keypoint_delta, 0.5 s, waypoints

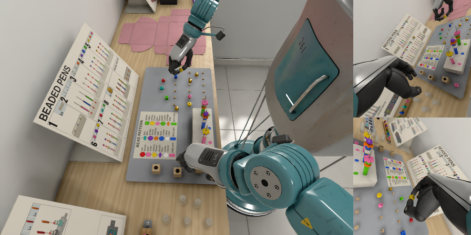R 8 519 545, -1 100 1, -78 0 -62, 4, tips 17 32 107, 18 59 108, 6 43 71. L 51 447 146, 0 100 0, 85 0 -53, 31, tips 15 -24 124, 24 -69 126, 6 -70 125. Base. Camera 660, -1 84 55, 100 1 0

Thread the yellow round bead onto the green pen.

R578458367499499496506499502t500501499i500498499m500500500 L500500500504500498496500502t500501500i500500500m500500500
